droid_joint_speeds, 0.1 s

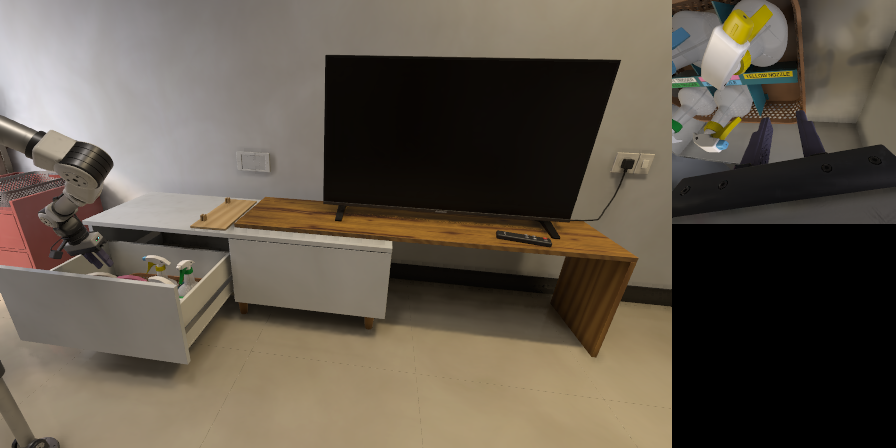R joints 66 65 -142 114 16 -69 72, 568 -32 321, 34 -18 -92, -16 96 -25, 32. Torso joints 420. Base. Camera -245 -1028 905, 91 19 -38, 22 -98 3

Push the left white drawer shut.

[0.33, 0.53, -0.04, 0.36, 0.76, 0.17, -0.40, 1.00, 0.000, 0.000, 0.000, 0.00]
